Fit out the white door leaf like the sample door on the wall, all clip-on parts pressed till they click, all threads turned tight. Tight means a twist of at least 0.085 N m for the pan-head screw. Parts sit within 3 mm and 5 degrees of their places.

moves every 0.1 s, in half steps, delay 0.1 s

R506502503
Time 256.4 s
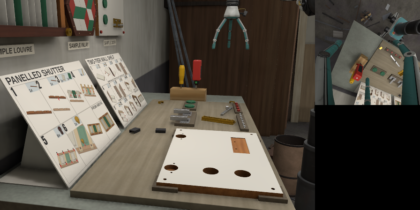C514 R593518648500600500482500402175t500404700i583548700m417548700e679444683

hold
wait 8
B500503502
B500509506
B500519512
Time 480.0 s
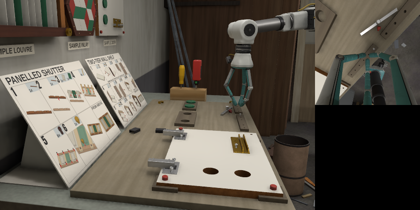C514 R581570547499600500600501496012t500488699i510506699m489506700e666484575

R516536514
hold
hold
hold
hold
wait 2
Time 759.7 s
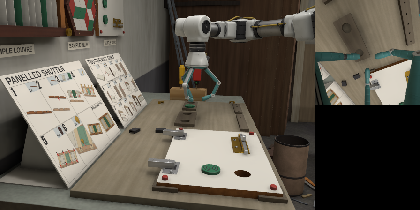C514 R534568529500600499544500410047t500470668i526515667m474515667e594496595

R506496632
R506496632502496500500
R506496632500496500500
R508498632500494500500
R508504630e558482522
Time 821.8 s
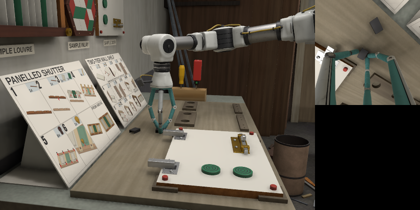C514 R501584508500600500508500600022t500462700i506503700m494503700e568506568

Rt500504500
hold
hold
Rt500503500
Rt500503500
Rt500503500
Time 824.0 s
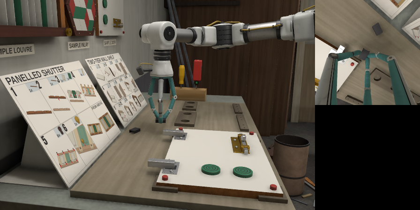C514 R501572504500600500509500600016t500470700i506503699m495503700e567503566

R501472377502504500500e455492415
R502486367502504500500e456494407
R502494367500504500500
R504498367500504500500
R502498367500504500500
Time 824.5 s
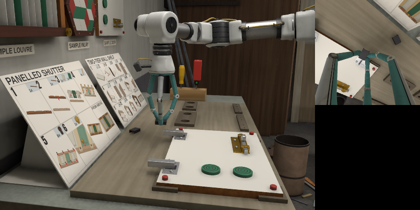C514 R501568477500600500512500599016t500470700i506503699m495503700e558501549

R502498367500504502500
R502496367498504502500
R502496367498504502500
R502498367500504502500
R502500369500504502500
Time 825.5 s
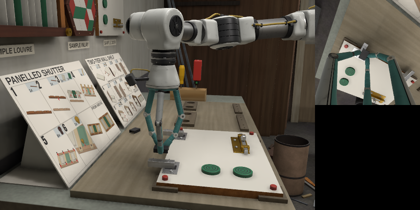C514 R501570428500600500517500599016t500470700i506503699m495503700e553500501

hold
hold
hold
hold
R502502500
R502506500500502500500
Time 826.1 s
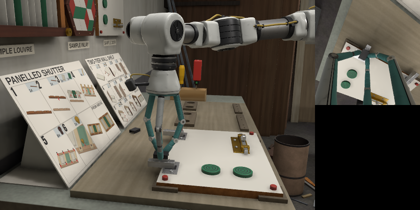C514 R501572425499600500518500598016t500470700i506503699m495503700e553501498

R502510502
R502512502500504500500
R502512502
R502512500
R502512500
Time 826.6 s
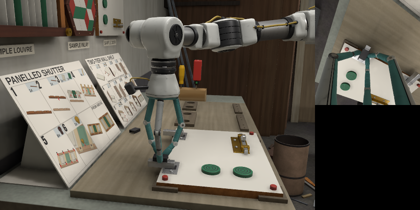C514 R501575425500600500519500598016t500470700i506503699m495503700e553502498

R504508499
hold
hold
R502500500
R500500500
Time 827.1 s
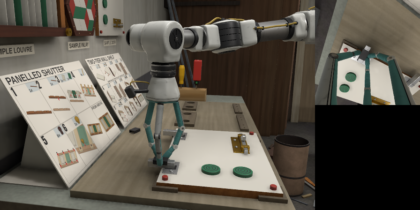C514 R501577425500600500519500598016t500470700i506503699m495503700e553503498

hold
hold
R502500498500500500500
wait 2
Rt500496500i500501500m500501500
hold
Rt500496500
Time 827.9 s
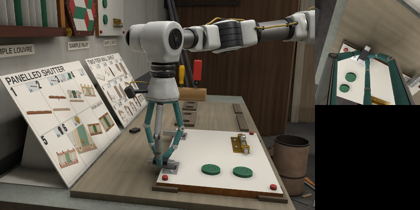C514 R500577425500600500519500598018t500468700i506503699m494504700e553503498

Rt500496500
Rt500496500
Rt500496500
R502496500i499499500
hold
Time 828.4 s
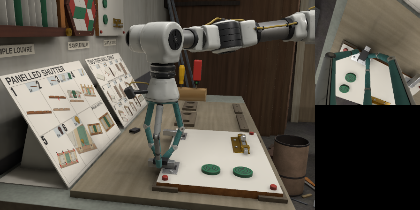C514 R500577425500600500519500598022t500462700i506504700m494504700e553503498

hold
R504496503
R503492505t500501500
R505478505
R504468499
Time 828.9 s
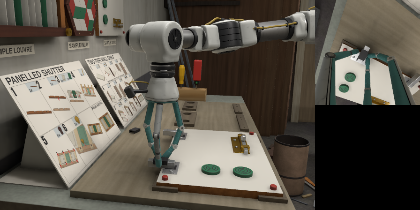C514 R500577426500600500519500598022t500461700i506503700m494504700e553503498

R500470482
R499482466
R498494467
R501498480
hold
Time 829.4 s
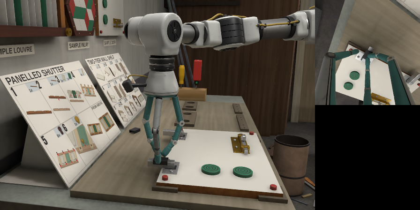C514 R500573421500600500519500598022t500462700i506503700m494504700e554501494

hold
hold
R504504501
R504512501
R504518501
R504522501
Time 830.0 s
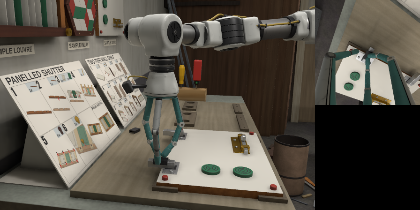C514 R500573421500600500519500598022t500462700i506503700m494504700e554501493

R504528499
R502534498
R502538498
R500540498
hold
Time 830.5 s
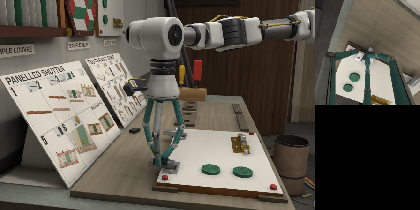C514 R500575422499600499519501598022t500462700i506503698m494503698e554502493

R500536498
R500524498
R502510498
R502492498
R502476498
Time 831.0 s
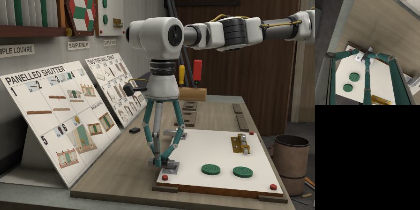C514 R500575422499600500519500598022t500462700i506503698m494503698e555502492

R504474499
R504476499
hold
hold
hold
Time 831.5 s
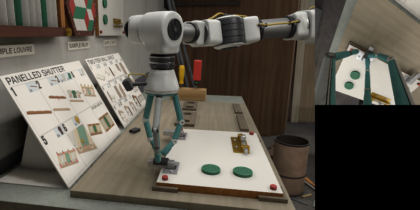C514 R500572421500600500519500598022t500462700i506503700m494504700e554500493

R498486518500492500500
R492476541500482500500
R480472574500470500500
R472480599500460500500
R468488615500456500500
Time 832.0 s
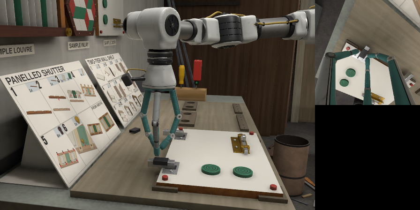C514 R498569427500600500511500599022t500462700i506503700m494504700e553499499

R467494621500454500500
R467496621500454500500
R465498620500454500500
R465498620502454500500
R465498620502454500500
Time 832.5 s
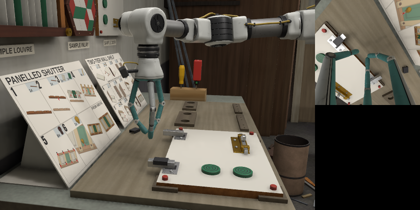C514 R490568453500600499477500597022t500462700i506503700m494504700e551499519

R465496620502454500500
R465496620500454500500
R465496620500454500500
R465498620500454500500
R465504620500454500500
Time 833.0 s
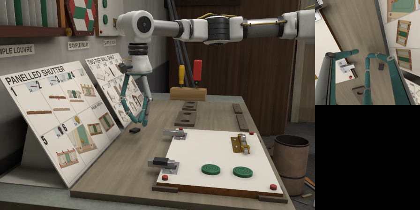C514 R482568479500600500445500584022t500462700i506503700m494504700e553498534

R468514617502454500500
R472532599502458500500
R479548578502462500500
R489552549500470500500
R497546524500478500500
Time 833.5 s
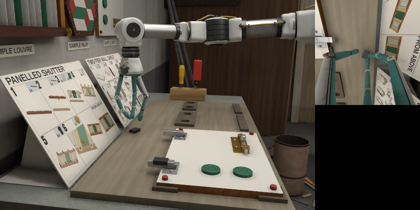C514 R475573503500600500422500562022t500462700i506503700m494504700e555499542

R501526508
R502510500502494502500
hold
hold
R504498499500500500500
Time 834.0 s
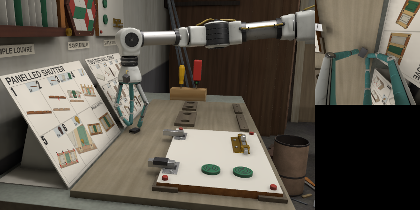C514 R474579506500600500416500554022t500462700i506503700m494504700e556502543

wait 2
R505496497
hold
R505494497
R505494497
hold
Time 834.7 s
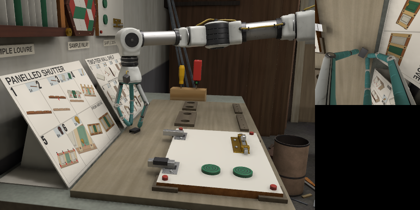C514 R474579506500600500416500554022t500462700i506503700m494504700e556502543

hold
hold
R506508503
R505520505
R505528505
R504524503
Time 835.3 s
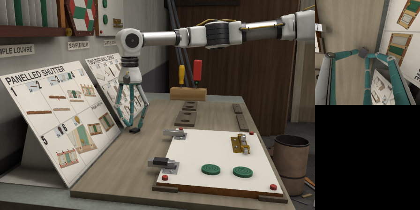C514 R474580506500600500416500554022t500462700i506503700m494504700e556502543

R504514499
hold
R504500499
hold
hold
hold
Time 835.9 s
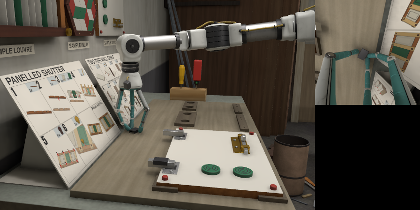C514 R474584506500600500416500554022t500462700i506503700m494504700e556504543

hold
hold
R502496500
hold
hold
R504498499
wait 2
Rt500505500m501499500
hold
Rt500505499m501498499
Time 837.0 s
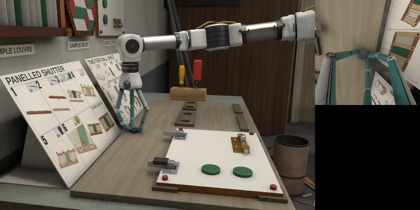C514 R474584506500600500416500554020t500465700i506503700m494504700e556504543

Rt500505499m501497499
Rt500504500m501498499
Rm501500500
hold
Rt500504500i499500500m501500500
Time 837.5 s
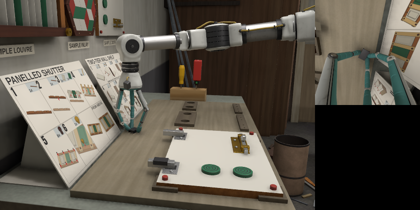C514 R474584506500600500416500554017t500469700i506503700m494503699e556504543

Rt500505500
Rt500505499i499500499
Rt500505499i499499499
Rt500505499i499498499m502497499
hold
R502496498
R502490498
R504480499
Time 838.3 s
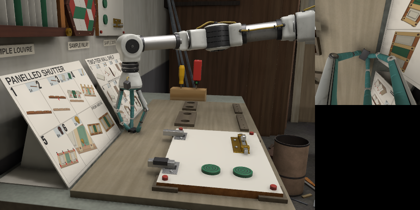C514 R474584507500600500416500554016t500471700i506505700m494504700e556504543

R504468499500506500500
R506458499500512500500
R511448495500524500500
R519442491500534500500
R530444484500542500500
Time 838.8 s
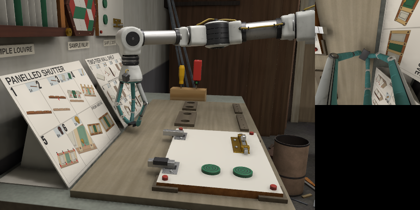C514 R475577506500600500421500561016t500471700i506505700m495504700e556501544

R541450477500544500500
R548462470500544500500
R555472467500544500500
R559482466500544500500
R561488466500544500500
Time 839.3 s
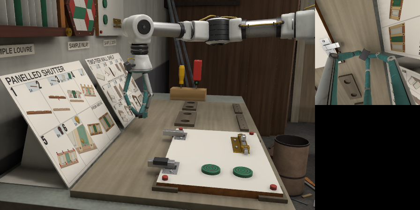C514 R484569501500600500444500583016t500471700i506505700m495504700e558498550

R561494466498544498500
R559496466498546498500
R559498466500546498500
R559498464500544500500
R561500464500544500500
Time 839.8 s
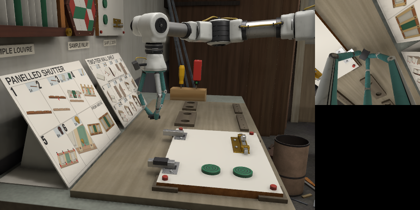C514 R495568494500600500472500596016t500471700i506505700m495504700e560499555

R561502464500544500500
R559506466500544498500
R557510465500544498500
R546516472498540498500
R535520479498532500500
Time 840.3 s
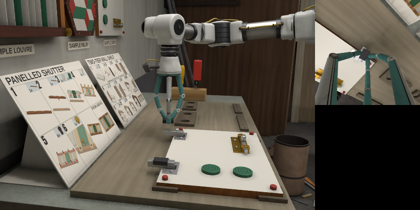C514 R508570486500600500507500600016t500471700i506505700m495504700e561501557

R520514489500520500500
hold
hold
R502498498
hold
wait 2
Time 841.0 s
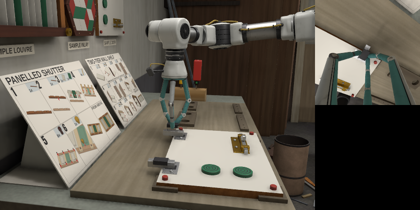C514 R511572484500600500519500598016t500471700i506505700m495504700e562503558

R504500499
R504504499
R504508499
R502512498
R503512496
R505512497
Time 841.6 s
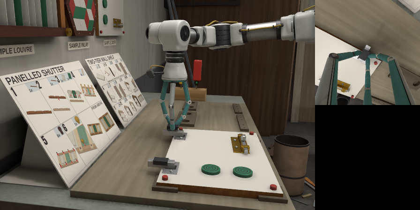C514 R511574484500600500519500598016t500471700i506505700m495504700e562503558

R505512497
R504512499
R502510498
hold
hold
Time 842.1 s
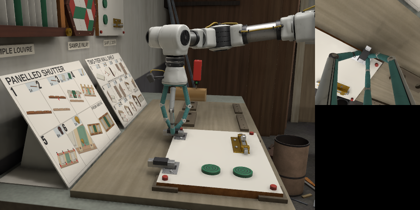C514 R511577484500600500519500598016t500471700i506505700m495504700e562505557

hold
Rt500497500i499498500m500499500
Ri499496500
Rt500497500
Rt500496500
hold
Rt500496500i499497499
hold
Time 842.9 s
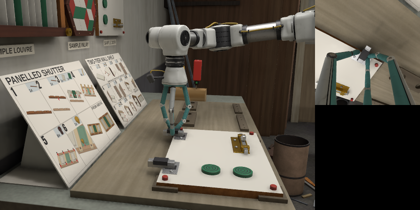C514 R511577484500600500519500598020t500465700i506503700m494504700e562505557

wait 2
R504496501
R503492505
R503480505
R502468500t500497500i499498499
R498470484
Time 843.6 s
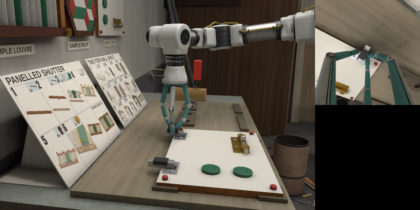C514 R512576485500600500519500598020t500463700i506501699m494504700e562504558

R499482480t500498500
Rt500501500
hold
hold
R501498492
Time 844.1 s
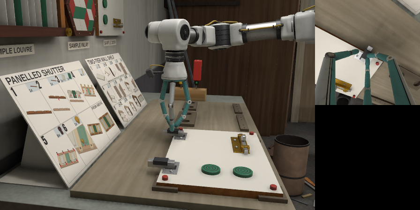C514 R511573482500600500519500598021t500462700i505501699m494504700e561503556

R498500486
R498504486
R501508492
R503514496
R504520499
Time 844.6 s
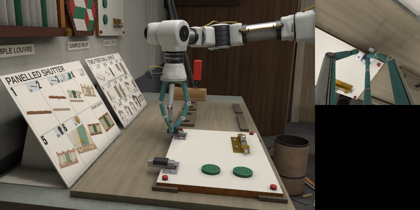C514 R510574481500600500519500598021t500462700i505501699m494504700e560504554

R502526498
R502534498
R500536498
R500538498
hold
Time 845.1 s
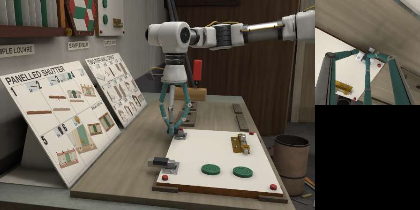C514 R511575481500600500519500598021t500462700i506501698m495504698e560504554

R500534498
R502522500m500500502
R502508498
R502490498
R502474498
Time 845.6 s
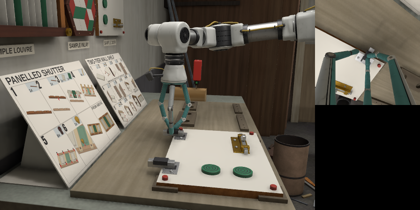C514 R511575481500600500519500598021t500462700i505501698m494504698e560505554

R504472499
hold
R506488501
hold
R502496498
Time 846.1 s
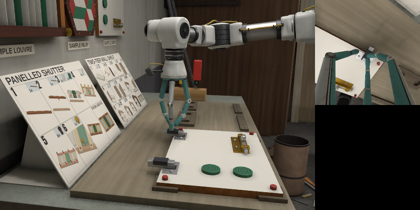C514 R511572481500600500519500598021t500462700i505501699m494504699e560503554

R502492498t500493500i524516502m475514501
R505472495t500487500i539525501m462521500
R507444491t500483500i539524500m462521500
R518414474m479512499
R528396457
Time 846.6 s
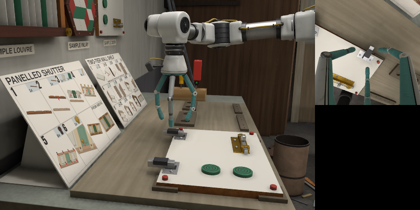C514 R511566480500600500519500598092t500446700i545526700m455526700e560502554

R541394435
R550404418
R560418403
R562428398e477458430
R560436401e482452437
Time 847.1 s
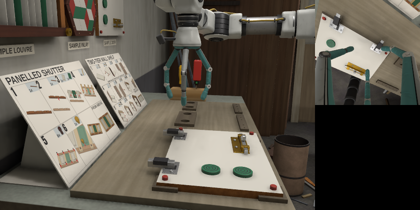C514 R520546464500600500519500598100t500443700i549528700m451528700e556494545

R554444415e486452440
R541456433e492456455
R531468452e496462469
R518482472e500472486
R510492487
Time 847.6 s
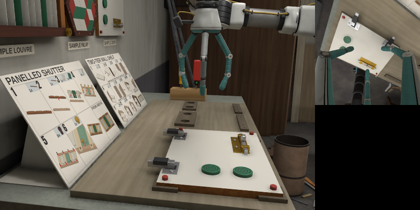C514 R529536449500600500519500598100t500443700i549528700m451528700e553484532

hold
R504500499
hold
hold
hold
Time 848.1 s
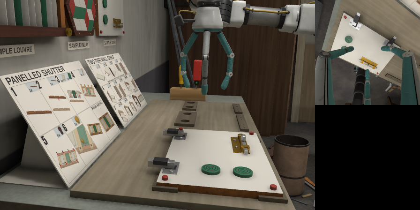C514 R530536448500600500519500598100t500443700i549528700m451528700e553482532

hold
hold
hold
hold
hold
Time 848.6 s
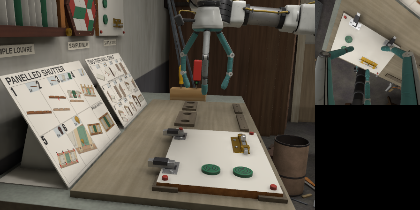C514 R530536448500600500519500598100t500443700i549528700m451528700e553482532

hold
hold
hold
hold
hold
